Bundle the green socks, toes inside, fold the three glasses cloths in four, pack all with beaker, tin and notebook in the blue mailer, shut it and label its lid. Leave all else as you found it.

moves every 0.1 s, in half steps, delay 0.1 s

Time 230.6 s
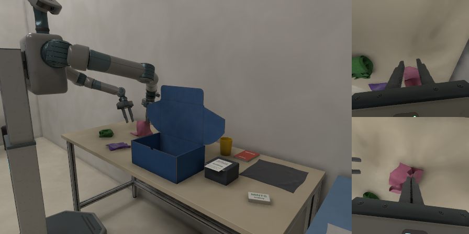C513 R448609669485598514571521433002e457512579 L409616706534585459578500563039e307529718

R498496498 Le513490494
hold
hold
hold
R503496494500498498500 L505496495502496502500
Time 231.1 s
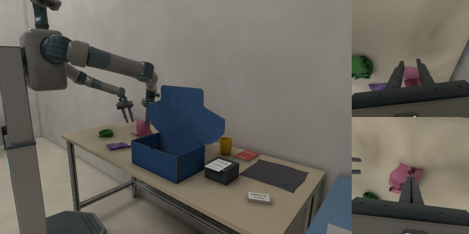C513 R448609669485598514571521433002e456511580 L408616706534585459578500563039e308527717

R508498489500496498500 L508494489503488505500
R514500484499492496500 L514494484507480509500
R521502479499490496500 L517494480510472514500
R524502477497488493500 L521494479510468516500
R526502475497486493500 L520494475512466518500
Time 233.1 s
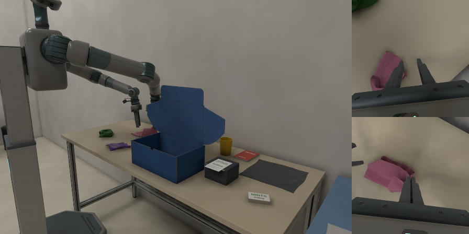C513 R463616656496600504589506455002e458512576 L428620688510599499504500600042e343524706

hold
L498498500
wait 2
L496500499
R496498499
hold
L498498500
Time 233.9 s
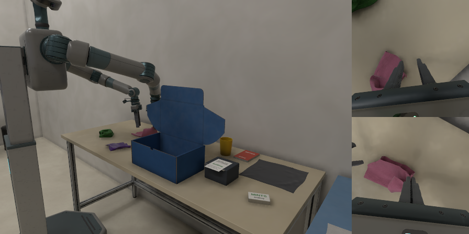C513 R463617656496600504589506455002e458512576 L428621688510599499504500600042e343524706

hold
hold
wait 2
L500498498498506498504
L501500496499512494512
L503502494497522490500
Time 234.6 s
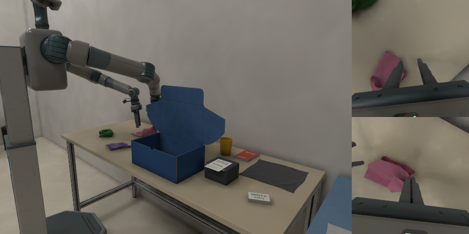C513 R462617656496600504589506455002e458512576 L428621688511599499507501600054e342524706

L507504491496530487509
L510504489494536485500
L510506489494538485509
L508506489494538485500
L508508489494538485508
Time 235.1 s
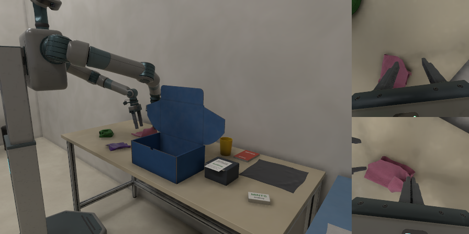C513 R462617656496600504589506455002e458512576 L430622686520597490533502594072e338526707

L508506489494538485500
L507506491494538483507
L507504491494536485500
L505504491494534487503e499510496
L503502490495526489500e503508494
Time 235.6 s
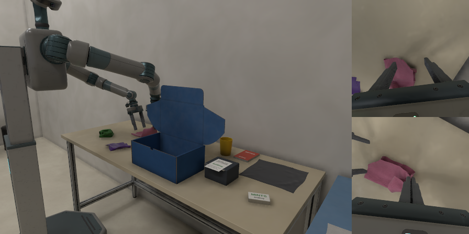C513 R462617656496600504589506455002e458512576 L432624684527594479559501581090e335529707

L503500492497518492500e503506494
L501500494499510496500
hold
hold
hold
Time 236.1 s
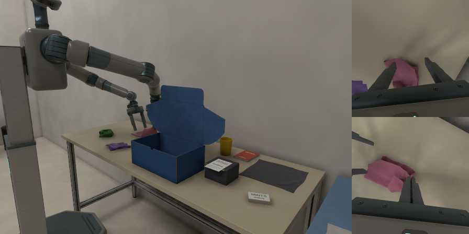C513 R462617656496600504589506455002e458512576 L433625684528593475566500575090e335530707

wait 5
L501494496498494502496
L505492495495488503487
L509488493493478507500
L513486492492472511490
L518484490490466513500
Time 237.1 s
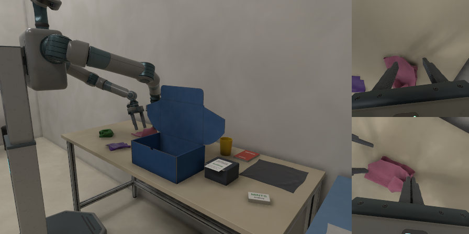C513 R462617656496600504589505455002e458512576 L434623683527593475557506582067e336529706

L518486490490464513490
L516488488488464512500
L514492488488464512494
L512500486490464515500
L510512485490464515495
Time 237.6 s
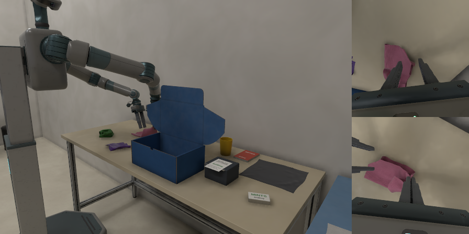C513 R462617656496600504589506455002e458512576 L438622681525593474530518594051e341529704

L509522483492466515500e532510474
L506530485492468513500
L506526487495474509500
L503520492497482508500
L501508494497490504500
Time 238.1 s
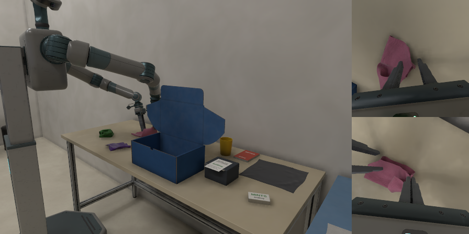C513 R462617656496600504589506455002e458512576 L440627678522594474507525596046e346532699

L499502496
hold
hold
hold
L498498500502500500490
L498500498502500500482
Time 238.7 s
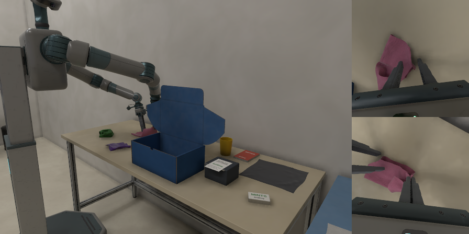C513 R462617656496600504589506455002e458512576 L440628678522594473505526596041e346532699

L498500498
L498502498500500500492
L498502498
L498502498500500500492
hold
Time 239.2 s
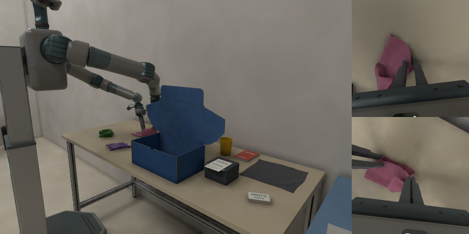C513 R462617656496600504589506455002e458512576 L440629678521594474505526597012e346533699

L498500498
L499500496500500500495
hold
L496500497500500500495
hold
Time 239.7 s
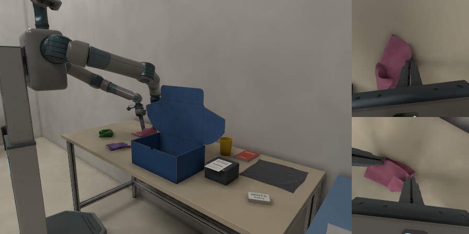C513 R462617656496600504589506455002e458512576 L440629677521594474505526596003e346533698

hold
L498498498
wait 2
L498492500
L496484501
L495472505
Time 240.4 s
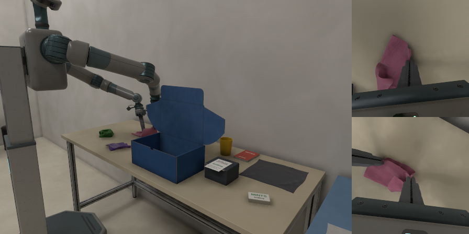C513 R462617656496600504589506455002e458512576 L440628678521594474505526597003e346533699

L495462507
L495458507
L495458507498500500500
L497466506
L497476504
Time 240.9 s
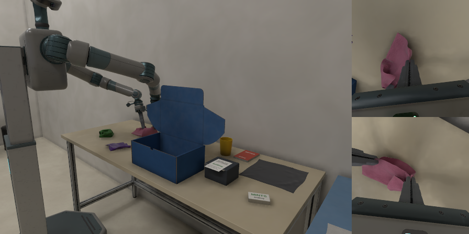C513 R462617656496600504589506455002e458512576 L439620680522594473505526596003e344529703

L498486500
hold
hold
hold
L496498499
L493496503502500500500
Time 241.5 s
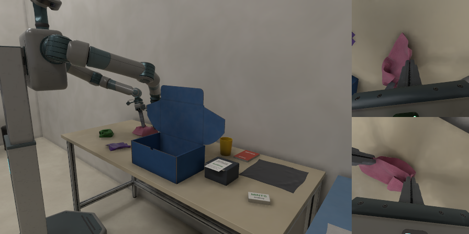C513 R462617656496600504589506455002e458512576 L439619680521594473505526596003e344528703

L491496507504498503500
L491496509505496505500
L490496511505496505500e510488499
L490496511505496505500
L488496510505496505500
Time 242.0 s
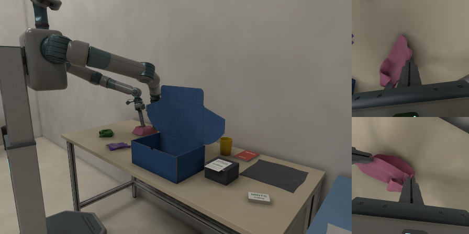C513 R462616656496600504589506455003e458512576 L438618682520595477502523597003e344526704

L486496510505496507500
R498498498 L498498498500500500500
hold
hold
hold
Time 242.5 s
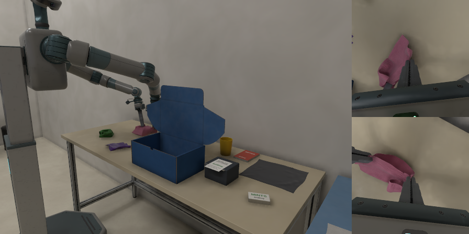C513 R462617656496600504589506455002e458512576 L437618682519595477501523597003e344526704

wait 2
L498496500506504499500
L498496498510508497500
L500492498517516492500
L503492496522522489500
L503490496524526487500
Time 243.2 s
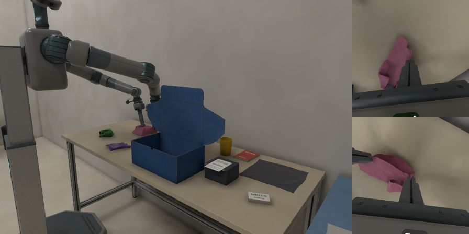C513 R462617656496600504589506455002e458512576 L438618682521596484510514598003e343524705

L503490496524526485500
L503490496524526485500
L503490494526526486500
L503490496530524488500
L505490497534520491500
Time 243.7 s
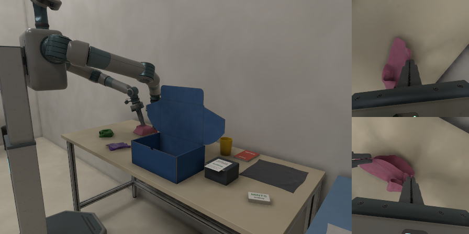C513 R462617656496600504589506455002e458512576 L439616682530596499530492595003e342522707

L504490499536516491500
L502490498538514491500e524492489
L500490498537514493500
L500490498537514493500
L502490498537514493500
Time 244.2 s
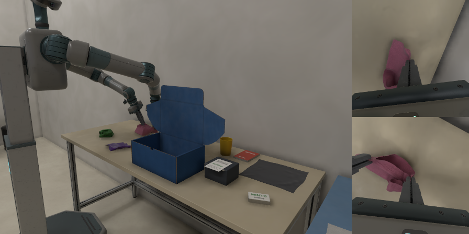C513 R462617656496600504589506455002e458512577 L439614682536591521540464585003e346521705

L502492498540512492500
L502492500540510492500
L502492500538506489500
L502492500538504489500
L500494502538504487500
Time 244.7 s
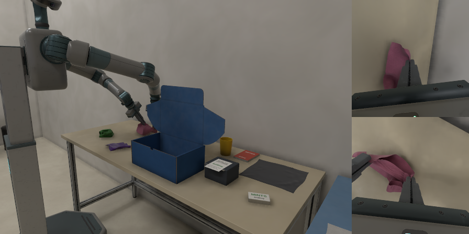C513 R462617656496600504589506455003e458512577 L440613682544578543542439567003e350524701

L502494500538504487500
L500494500534504489500
L500494500527502492500e520516475
L498496500519500493500
L500496500511500495500
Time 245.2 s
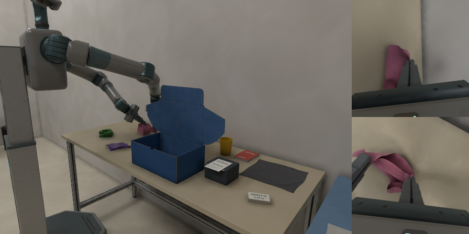C513 R462617656496600504589506455003e458512577 L441612682551563559538422550003e354529695

hold
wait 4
L498498502
hold
hold
hold
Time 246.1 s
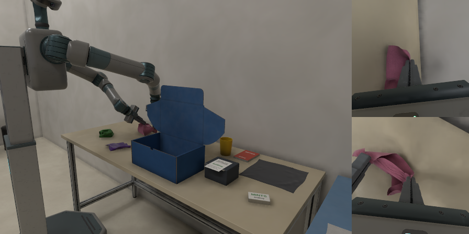C513 R462617656496600504589506455003e458512577 L441612682552561560537421549003e354529695

L498498502502500500514
hold
L498498500
hold
L498498498500500500513
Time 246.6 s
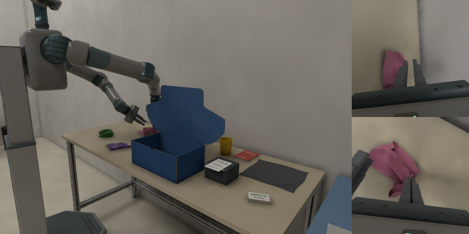C513 R462617656496600504589506455002e458512577 L441612683552561561537421548017e354529695

hold
hold
hold
R498496500 L496498499498500500504
R496488499500494500500 L492496503496502499500
R494478501500486500500 L485494506494506497506
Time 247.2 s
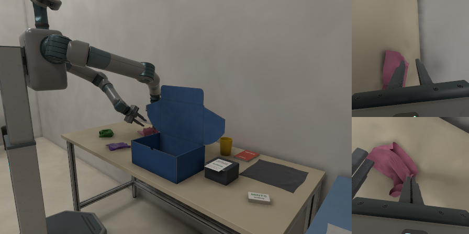C513 R462616656496600504590506456002e458512577 L440612683552561560537421549034e354529695

R492464503500476498500 L474492510490510497500
R489454505500468498500 L465490515486514496507
R489446505501464496500 L461488519482516495500
R487442504498460498500 L459490520482516495507e433468557
R485442504498460498500 L459490518480516497500
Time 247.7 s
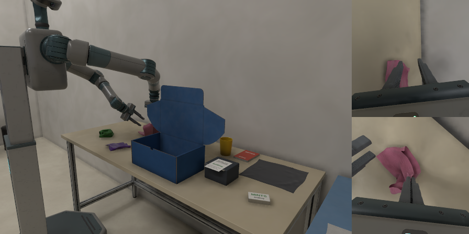C513 R460607657497600503598504478002e460506576 L434611686559565548540425553054e342524706

R485442506498460498500 L459490518478516499508
R481446505498460498500 L459492520476516501500
R481444507500460498500e500464512 L458492522473516502507
R475444504500460498500 L458490522471516504500
R473442504500460498500 L457490520471516504507
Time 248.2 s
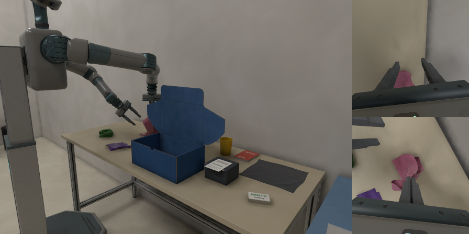C513 R457594659498600502600502510002e461497577 L425609691563573527548436561069e325515717

R471444504498460498500 L459490518471516504500
R471444506498460500500 L459492518473516504507
R469446506498460500500 L463492519473516504500
R467448503498460498500 L465494515473516504507
R467448503500460498500 L470494512471516506500
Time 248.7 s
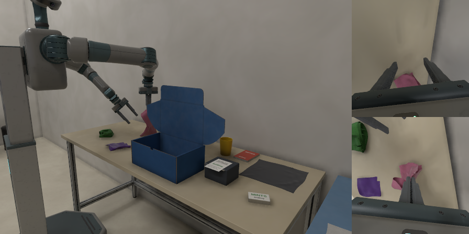C513 R450582661499600500592501540002e461490579 L416608696563578503557452566090e312505724

R467450503500460498500 L474496510471516506503
R469450504500460500500e494470513 L479496505469516506500
R467454503500460500500 L483498504467514505500
R469456502500462500500e497484510 L489496505469514504500e573434486
R471460502500466500500e492480513 L490498503471512504500e559462486
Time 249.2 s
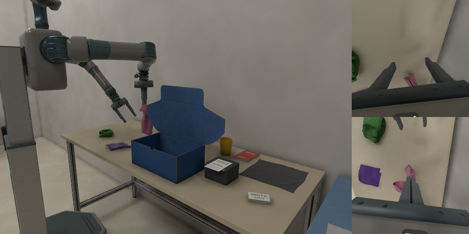C513 R443572662500600500575500566002e460484581 L412608698559577477566470569093e319489724

R471462502500468500500 L484504496471514508505e538496489
R467460503500464500500 L482508495468514510500e525522492
R463458503500462500500 L482508495466516509500e522538491
R465458503500464500500 L484506498467514507500e518546490
R471464502500468500500 L486506496471512506500e516548490
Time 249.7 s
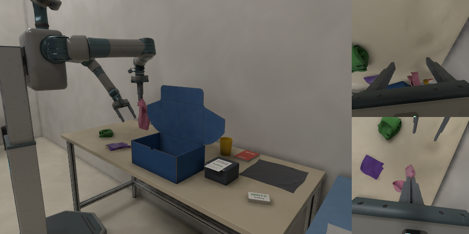C513 R436563664500600500555500584002e458478583 L408609698551572452575491566098e324492723

R478474499500476502500 L490502497477510505500e509544491
R486482498500484502500 L494500497485506504503e507534493
R492490497500492500500
L499496496
hold
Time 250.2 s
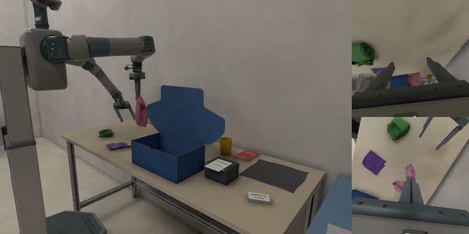C513 R433560664500600500544500590002e458476584 L407610698547567442578500563101e324498722

hold
hold
hold
hold
hold
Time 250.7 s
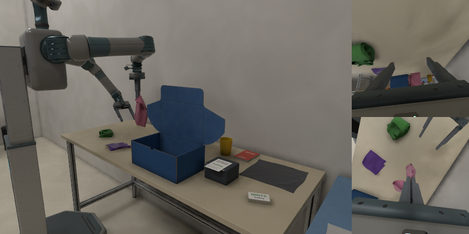C513 R433560664500600500544500590002e458476584 L407610698547567442578500563101e324498722

hold
R501498494 L501498494
hold
hold
hold
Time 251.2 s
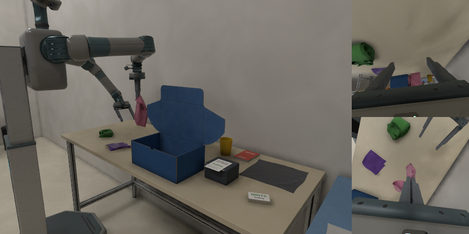C513 R433560664500600500544500590002e458476584 L407610698547567442578500563101e324498722

hold
hold
hold
hold
hold
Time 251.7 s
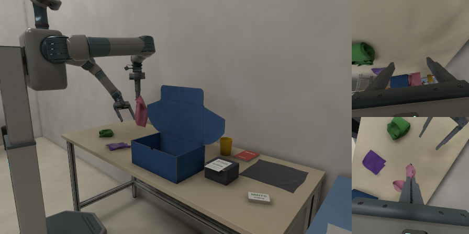C513 R433560664500600500544500590002e458476584 L407610698547567442578500563101e324498722

hold
hold
hold
hold
hold
